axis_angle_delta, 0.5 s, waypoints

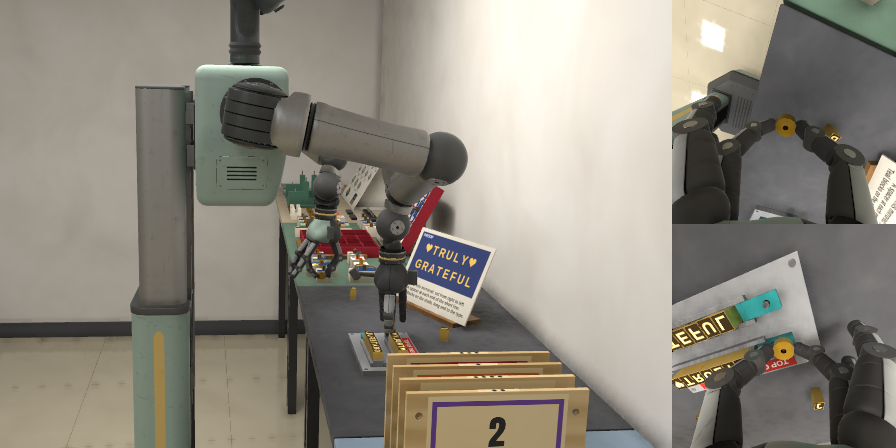R 381 34 43, 1 0 -100, 26 96 0, 21, tips 0 -21 145, 23 78 145, 0 18 146, -23 78 145. L 259 414 73, -6 -1 -100, 96 28 -6, 19, tips 0 21 144, 23 -77 145, 0 -15 147, -23 -87 141. Base. Camera 52 -1687 611, 11 98 -19, 99 -11 2

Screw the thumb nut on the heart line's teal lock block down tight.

right position: 0.1 0.0 1.2; rotation: 0.83 0.40 -0.39 0.3; gripper: 2.8; thumb: 0.0 -0.3 -0.1; index: 0.0 0.0 0.0; middle: 0.0 0.4 -0.1; ring: 0.0 0.0 0.0
left position: 0.0 0.0 0.0; gripper: 0.4; thumb: 0.0 -1.1 -0.4; index: 0.0 0.0 0.0; middle: 0.0 1.7 -0.7; ring: 0.0 -0.2 -0.1
base: 0.0 0.0 0.0
